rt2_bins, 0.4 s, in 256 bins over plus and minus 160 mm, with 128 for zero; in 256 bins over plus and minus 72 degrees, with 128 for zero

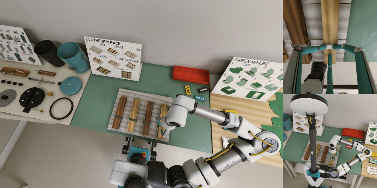R 351 -123 885, -8 2 -100, -51 -86 3, 26, tips 0 -19 198, 15 8 197, -20 12 200. Base. Camera 275 6 1636, 35 7 -93, 18 -98 0

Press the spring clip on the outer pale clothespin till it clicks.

0 130 129 133 129 127 128 186 128 127 128 131 131 129 128 128 128 128 128 128
